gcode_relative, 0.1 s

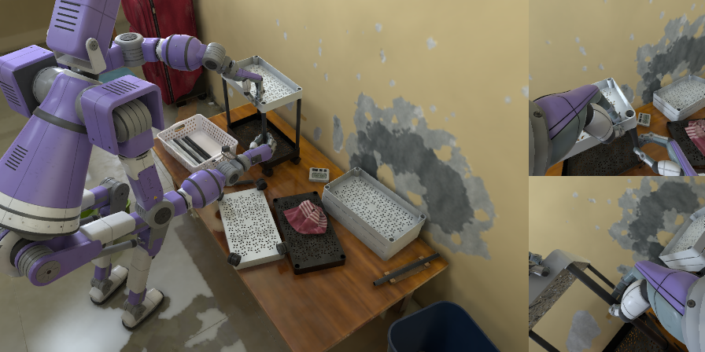R 613 -288 215, 91 42 -4, 42 -90 11, 10, tips 14 33 124, 21 59 125, 4 57 125, -12 54 120. L 625 -254 350, -11 -33 -94, -89 44 -5, 0, tips 15 -37 124, 21 -49 125, 4 -49 124, -11 -48 120. Base. Camera -369 -972 1164, 59 42 -69, 56 -83 -3

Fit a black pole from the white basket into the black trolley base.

T1 G91 G1 X0.0 Y0.0 Z0.0 A0.0 B0.0 C0.0 S0.0
